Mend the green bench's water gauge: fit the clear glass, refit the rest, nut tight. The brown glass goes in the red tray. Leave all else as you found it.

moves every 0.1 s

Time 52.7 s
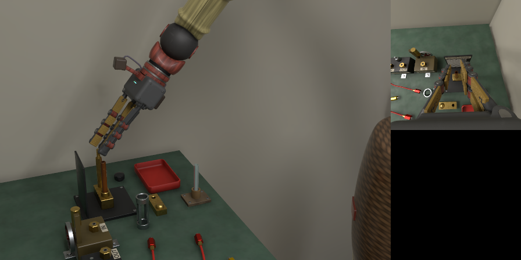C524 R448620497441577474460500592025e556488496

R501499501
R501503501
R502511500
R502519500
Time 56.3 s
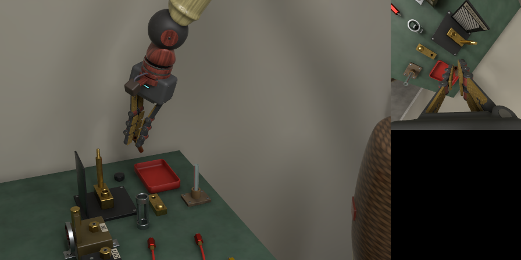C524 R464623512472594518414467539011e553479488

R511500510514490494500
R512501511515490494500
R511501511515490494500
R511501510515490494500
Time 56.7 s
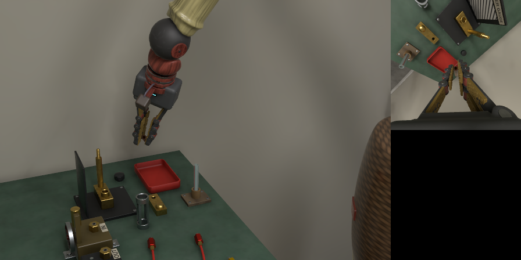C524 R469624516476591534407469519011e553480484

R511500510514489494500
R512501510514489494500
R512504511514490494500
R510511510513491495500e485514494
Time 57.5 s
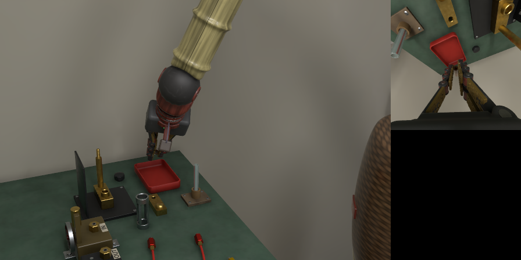C524 R475638522478581555403480489011e545492480

R502511501500500501500
hold
hold
hold
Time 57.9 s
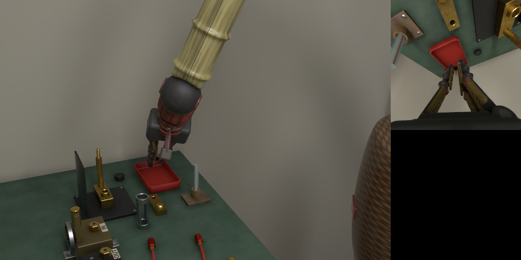C524 R475641522477580555403480489011e543494480

R500507500
R500516499500501500500
R500521499
R500520499
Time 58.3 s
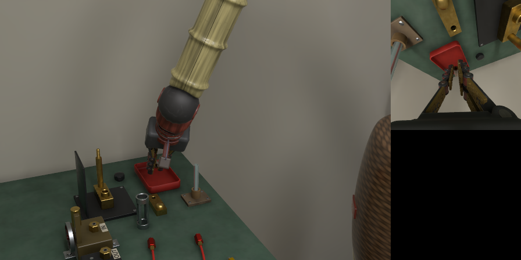C524 R474648521478580555403480490011e540499480

R502515500
R502508501499500500510
R501502501499500500508
hold
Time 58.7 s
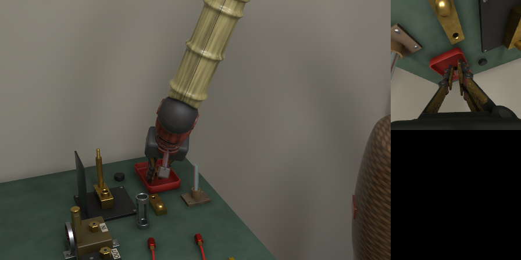C524 R474653521478581555402480490011e539503480

hold
hold
hold
hold
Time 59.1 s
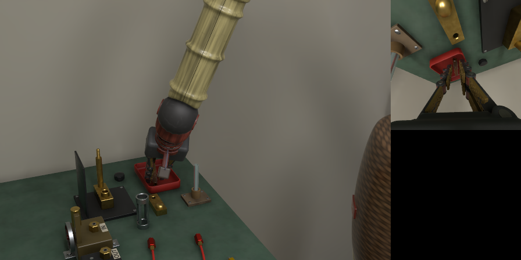C524 R474653521478581555402480490019e539503480

hold
R502488501
R502477500500500500509
R503470499496502500500
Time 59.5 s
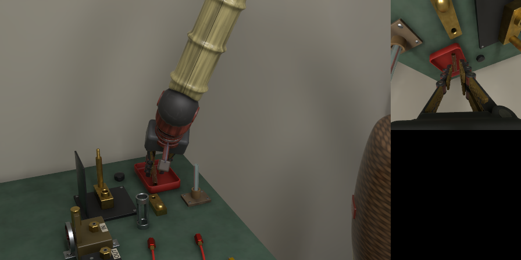C524 R474647521478581554402480491019e541500480

R506471499491505500500
R506476499487508499500
R507482498485509498500
R507485497484510498500
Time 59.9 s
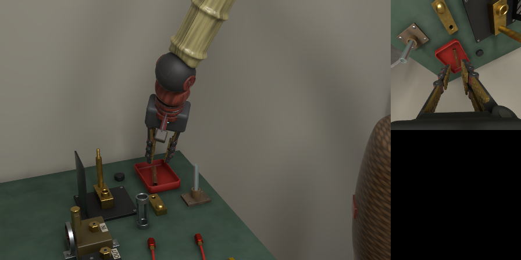C524 R477638520485590540402481505028e546489484

R507486496483510499500
R507486496483510499500
R508485496483510499500
R508485496483510499500
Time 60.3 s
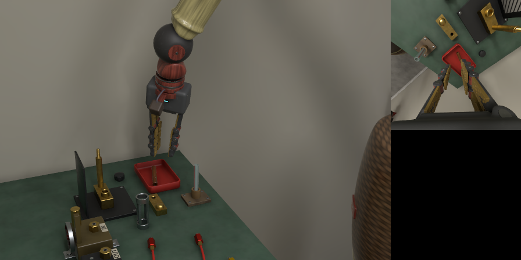C524 R480632518490598519404486524028e550482491

R508486495484510500500
R508488495484510501500
R509489494484511502500
R510489494485512503500
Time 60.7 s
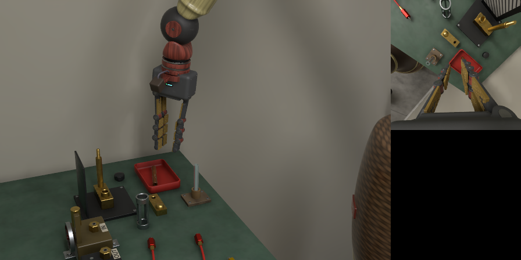C524 R483627516489599499409491541028e555478497

R511490494485512504500
R511492494486512505500
R512493494487513506500
R512494493488514506500
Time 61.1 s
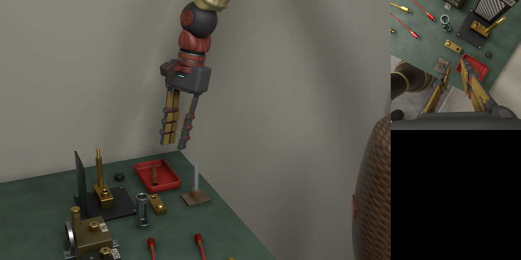C524 R487624514481597484418493556028e561474501

R512495493489514507500
R512497493490513508500
R513498492490514508500
R514498493491514508500
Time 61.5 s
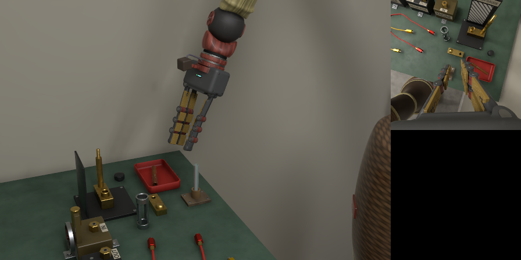C524 R492623510465590474434495575028e567472504

R513498493492514509500e511501504
R513499493492515509500e509501503
R512499493492515509500
R512499494492513508500
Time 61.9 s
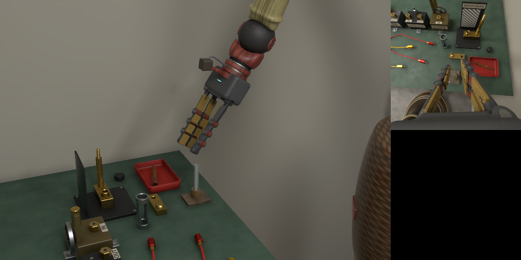C524 R498624507448581474452497587028e573472505

R510499495493511507500
R507506497496507505500
R503511499498504502500
R501507500
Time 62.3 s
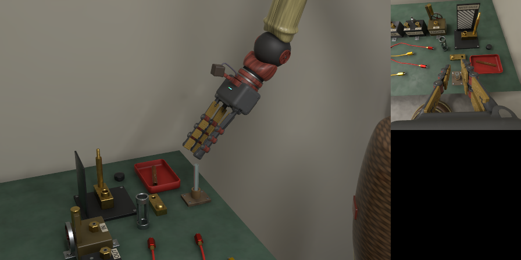C524 R500627506441577474460500592028e575476506

R501501500500500500500
hold
hold
hold
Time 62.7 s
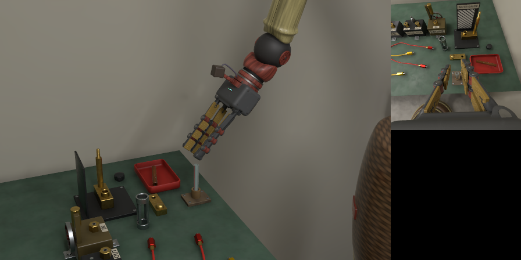C524 R500627506441577474460500592028e575476506

hold
R500499499
hold
R501499499
hold
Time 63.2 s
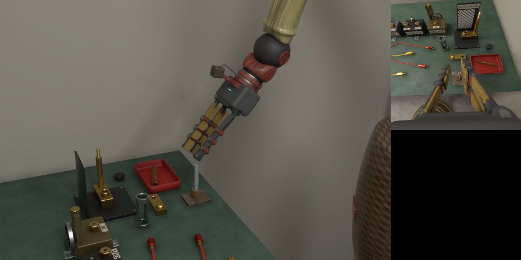C524 R500627506441577474460500592028e574476506

hold
hold
R503507502
R504515503
R503521502
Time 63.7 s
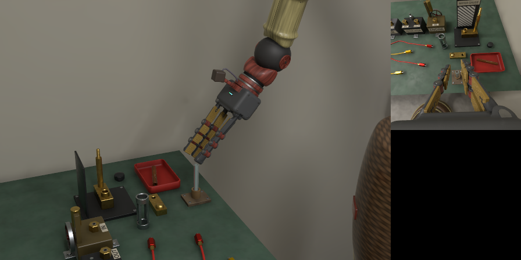C524 R501631506441577474460500592028e573479507

R500521501500500501472
R501517500
R502511500
R501504500
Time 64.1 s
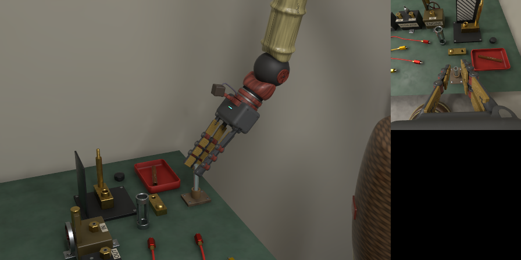C524 R501639507441576474460500592028e569485510

hold
R501499499
hold
hold
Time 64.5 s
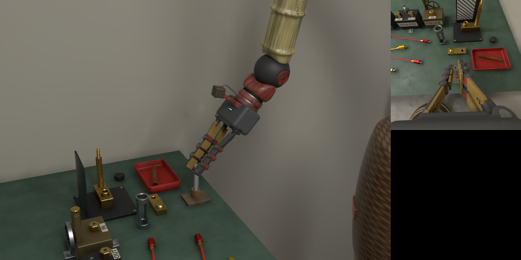C524 R501639507441576474460500592012e568486510

hold
R501490499
R501481499
R499473500
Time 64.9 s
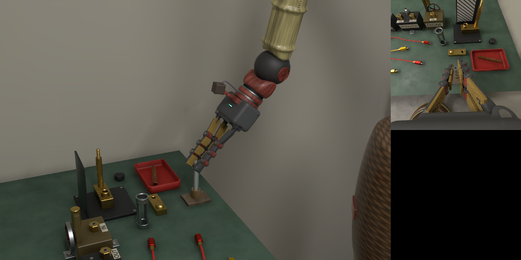C524 R501636507441576474460500592011e570483509

R497471499
R488475497
R478482495
R466490494
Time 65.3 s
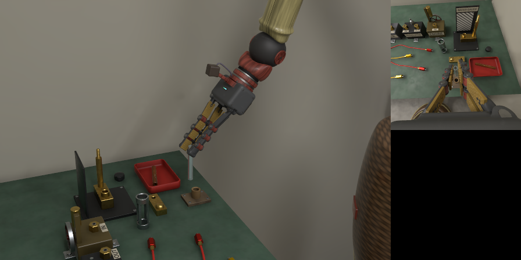C524 R495626506441576474460500592011e573476505

R458494492
R453496491
R452496491
R452495491
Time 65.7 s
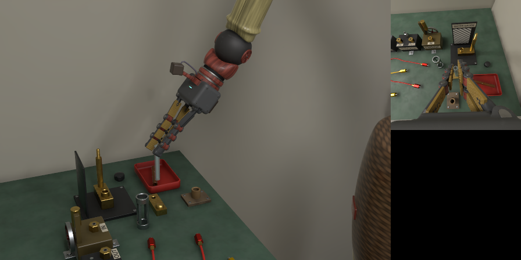C524 R475625502441577474460500592011e564479501

R453495490
R454495491
R456496492
R466498494
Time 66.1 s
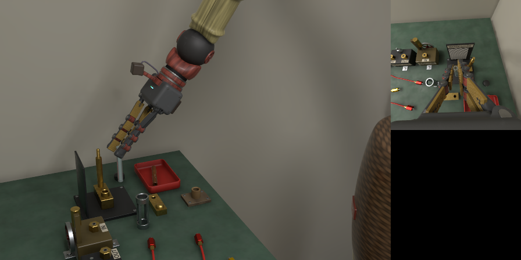C524 R455623498441577474460500592011e554484498

R478501496
R490505498
R497509500
R501507501500500500500
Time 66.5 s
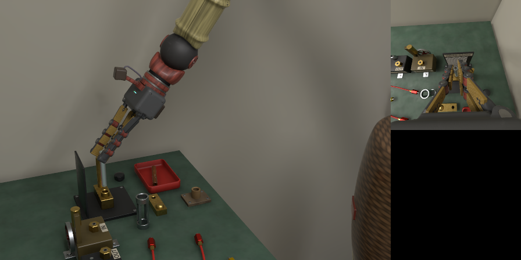C524 R448626496441576474460500592011e550488498

R501502501
hold
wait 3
R502498501
hold
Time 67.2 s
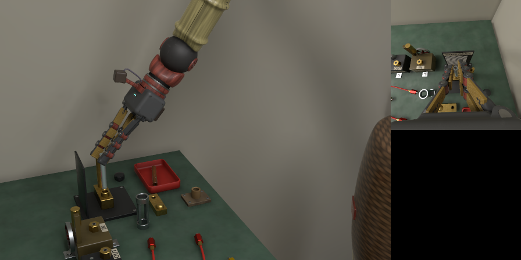C524 R448627497441577474460500592011e549489498

hold
hold
R502502500
R502506500499500500500
R502507500
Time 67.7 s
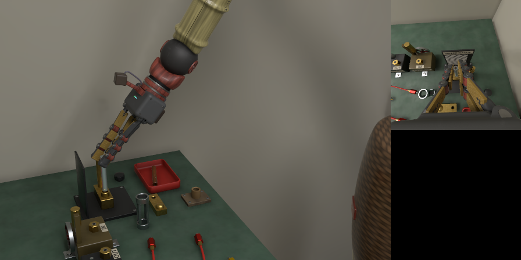C524 R448629497441577474460501592011e548490498

R502506501
R502508501
R502511500
R502514500
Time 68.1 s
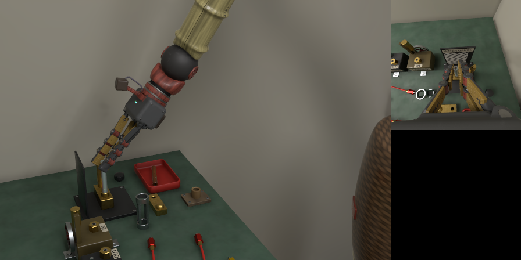C524 R448632497441576473460501592011e547493499

R502515500
R502513500
hold
hold
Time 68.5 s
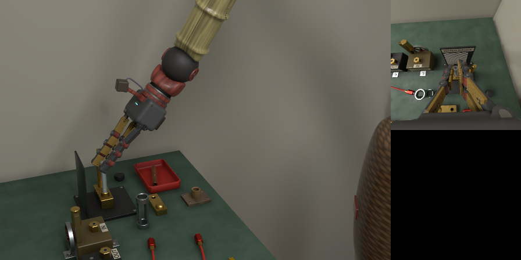C524 R448632497440576473460501591011e546494499

R503509500
R503505500
R504501500
R504498501501500499514
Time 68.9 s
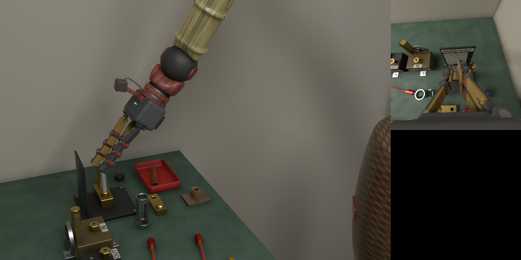C524 R448632497441576473460501592011e547493499

R504497501
hold
hold
R504497501
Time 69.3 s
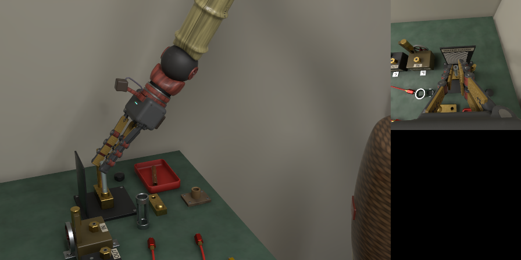C524 R448632497441576474460501592017e547493499

hold
hold
hold
hold
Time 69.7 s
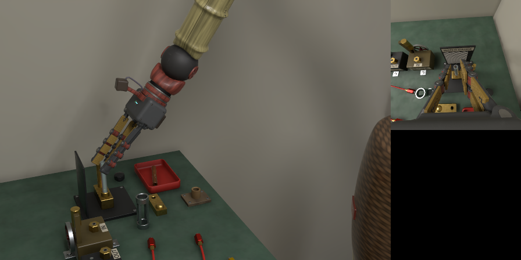C524 R448632497441577474460501592025e547492499

hold
hold
R502490500
R502481500
R502474499
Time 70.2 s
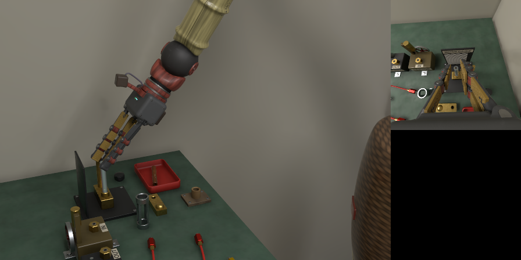C524 R448628497441576474460500592025e549490498

R505475497500500500517
R511482493
R518492487
R528500480
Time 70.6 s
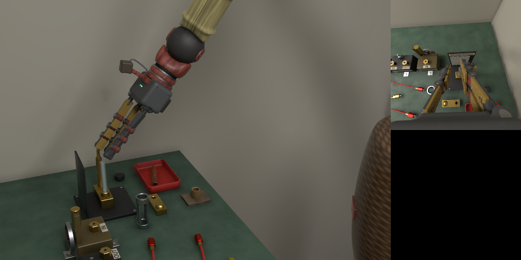C524 R453621494441576474460500592026e554483496

R535504474
R537505472
R534505474
R526507481500500500500
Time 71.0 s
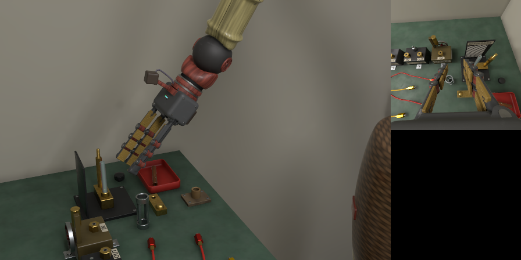C524 R467624482441576474460500592042e561481489

R518509488
R509513494
R504514499
R502508501
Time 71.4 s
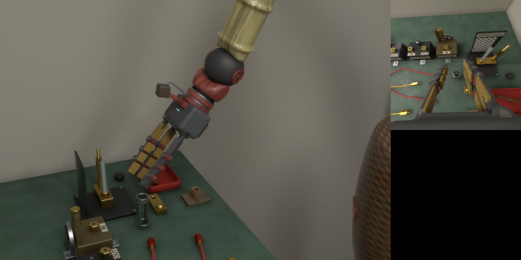C524 R472629479441577474460500592042e561484488

R501501501
hold
hold
R501507500
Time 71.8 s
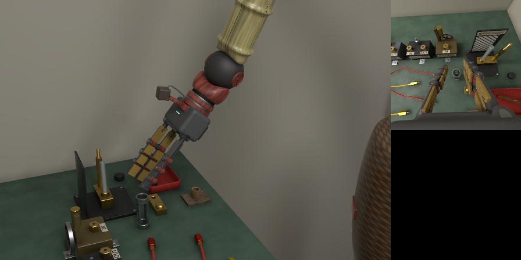C524 R472630479441576474460500592042e561484488

R501516500
R502521501
R501520501500500501480
R502517501
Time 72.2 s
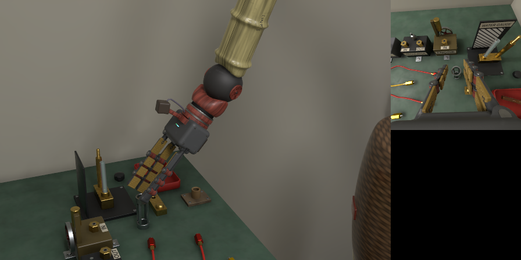C524 R472639479441577474460500592042e557491489

R501510500
R501504501
hold
hold
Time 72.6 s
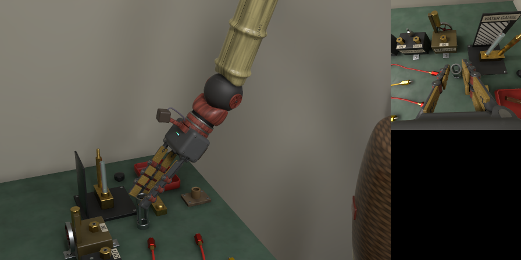C524 R472642479441576474460500592028e555493489

hold
hold
R502498500500500500494
hold
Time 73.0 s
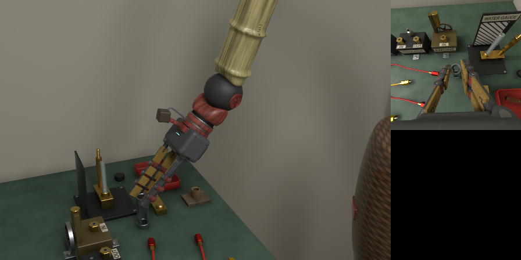C524 R472642479441576474460500592027e555493489

hold
R501498501
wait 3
R500498501
hold
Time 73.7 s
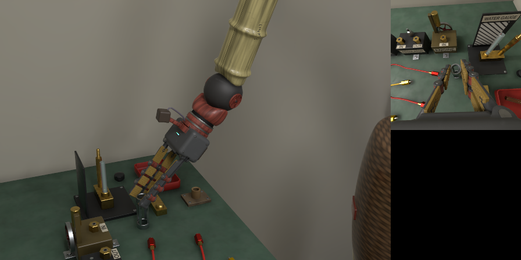C524 R471642479441576474460500592027e555493489

R501498501
hold
hold
R502489500
R501479500
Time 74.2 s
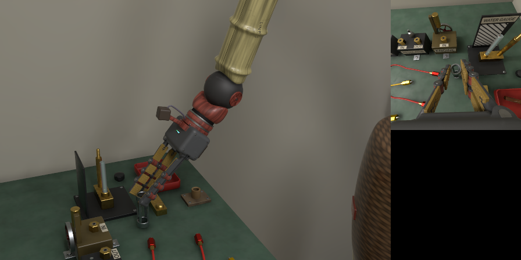C524 R472640479441576474460500592027e556492489

R501466501
R502457501
R501451501
R500451502
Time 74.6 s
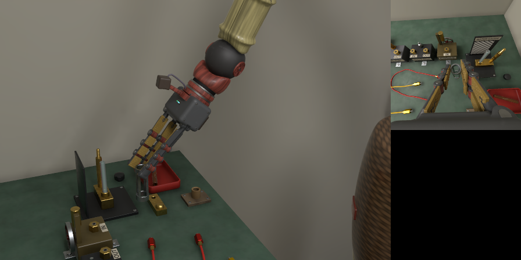C524 R472621479440576474460500592027e564480487

R494456505
R487463511
R477474518
R469483524
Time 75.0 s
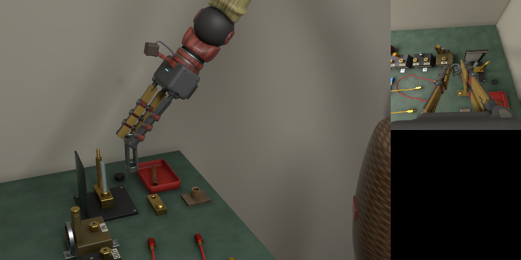C524 R464608485441576474460500592027e568471488

R465490528500500500500
R466493528
R472495523
R481497517
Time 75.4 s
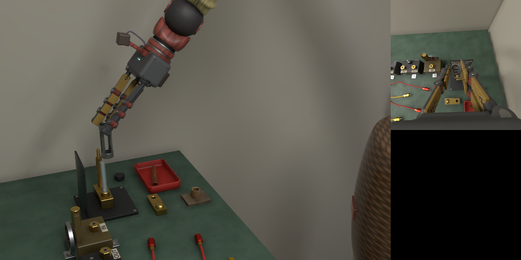C524 R450607495441577474460500592027e560475494

R490502509
R497507503
R500505501
hold
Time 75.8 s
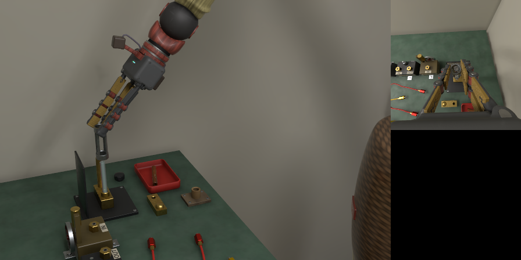C524 R448609497441576474460500592027e557478496

hold
hold
hold
R502499500
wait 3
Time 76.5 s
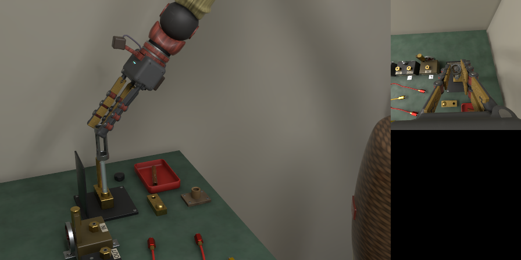C524 R448609497441576474460500592027e557478496

R502505500
R502513500
R502522500
R501527500
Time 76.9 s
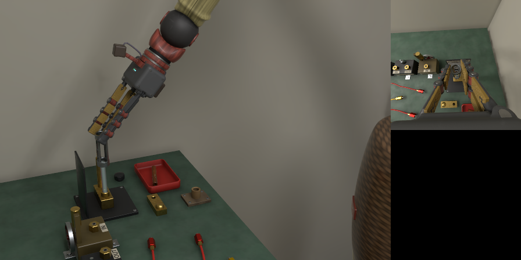C524 R448613497441576474460500592027e555481496

R501530500
R502529501
R502524501e484520505
R502517500e487515503
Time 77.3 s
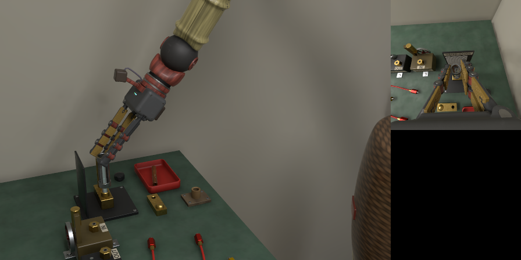C524 R448628497441577474460500592027e549489498

R501511500e490512503
R503510500e491512502
R501507500
R501507500
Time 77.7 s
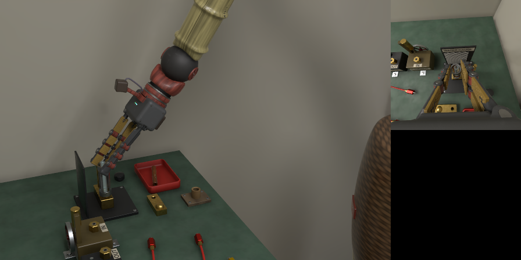C524 R448633497441576474460500592027e547493498

hold
hold
R502501500
hold
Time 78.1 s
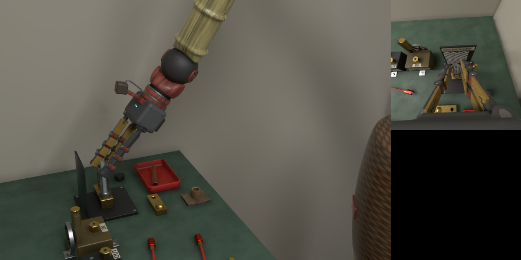C524 R448634497441576474460500592027e546494499

R502501500500500500510
hold
hold
hold
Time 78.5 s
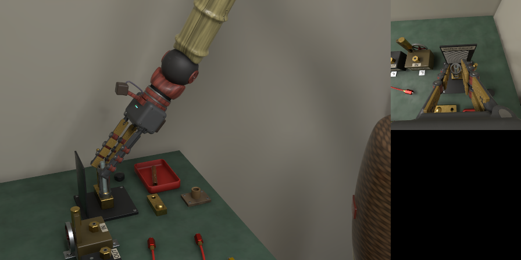C524 R448634497441576474460500592033e546494499

hold
hold
hold
hold
